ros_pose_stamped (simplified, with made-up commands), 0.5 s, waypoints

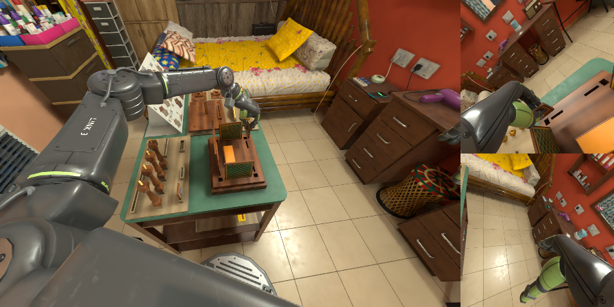R 409 -321 1118, 0 0 -100, 96 -26 0, 96, tips 15 -12 123, 21 106 124, 4 106 125, -13 107 122, -28 104 102. L 605 112 915, 0 2 -100, -39 92 2, 1, tips 16 -41 124, 21 -58 125, 3 -56 125, -10 -40 67, -21 -39 60. Base. Head 18 50. Camera 96 23 1353, 61 20 -77, 31 -95 0
right_pose: {position: {x: 0.4093, y: -0.3214, z: 1.1176}, orientation: {x: -0.795, y: -0.606, z: 0.001, w: 0.002}}
right_gripper: {position: 0.0960}
right_thumb: {thumb_x: 0.0149, thumb_y: -0.0120, thumb_z: 0.1231}
right_index: {index_x: 0.0211, index_y: 0.1057, index_z: 0.1242}
right_middle: {middle_x: 0.0039, middle_y: 0.1063, middle_z: 0.1253}
right_ring: {ring_x: -0.0125, ring_y: 0.1067, ring_z: 0.1216}
right_little: {little_x: -0.0282, little_y: 0.1044, little_z: 0.1022}
left_pose: {position: {x: 0.6046, y: 0.1117, z: 0.9149}, orientation: {x: -0.197, y: 0.980, z: 0.009, w: 0.003}}
left_gripper: {position: 0.0011}
left_thumb: {thumb_x: 0.0156, thumb_y: -0.0409, thumb_z: 0.1241}
left_index: {index_x: 0.0206, index_y: -0.0576, index_z: 0.1248}
left_middle: {middle_x: 0.0035, middle_y: -0.0564, middle_z: 0.1246}
left_ring: {ring_x: -0.0099, ring_y: -0.0402, ring_z: 0.0666}
left_little: {little_x: -0.0214, little_y: -0.0389, little_z: 0.0601}
base: {forward: 0.0000, left: 0.0000, turn_left: 0.000}
head: {pan: 0.314, tilt: 0.874}

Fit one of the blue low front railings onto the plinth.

right_pose: {position: {x: 0.4095, y: -0.3216, z: 1.1177}, orientation: {x: -0.795, y: -0.607, z: 0.000, w: 0.003}}
left_pose: {position: {x: 0.6044, y: 0.1109, z: 0.8863}, orientation: {x: -0.197, y: 0.980, z: 0.006, w: 0.003}}
left_gripper: {position: 0.0000}
left_thumb: {thumb_x: 0.0158, thumb_y: -0.0537, thumb_z: 0.1194}
left_index: {index_x: 0.0205, index_y: -0.0514, index_z: 0.1229}
left_middle: {middle_x: 0.0040, middle_y: -0.0512, middle_z: 0.1219}
left_ring: {ring_x: -0.0108, ring_y: -0.0402, ring_z: 0.0661}
left_little: {little_x: -0.0210, little_y: -0.0390, little_z: 0.0604}
base: {forward: 0.0000, left: -0.0001, turn_left: 0.000}
